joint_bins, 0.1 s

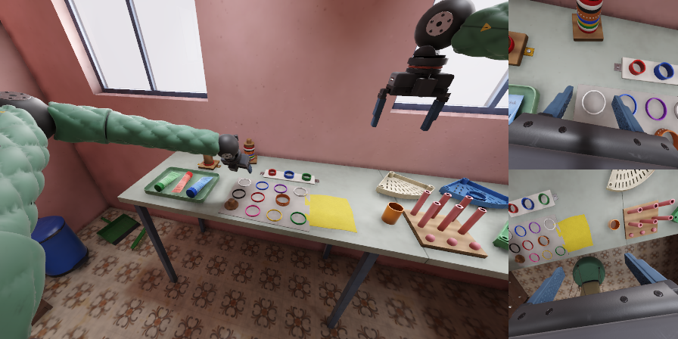R joints 121 49 -99 106 -67 98 -123, 711 -236 374, 0 0 -100, 0 -100 0, 110. L joints 109 52 -120 115 60 -54 -111, 822 253 83, 57 -6 -82, -10 -99 0, 72. Torso joints 563. Base. Camera 149 22 543, 81 21 -55, 25 -97 0

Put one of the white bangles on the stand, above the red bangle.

128 128 128 128 128 128 128 255 127 128 128 128 127 128 129 166 128 128 128 128
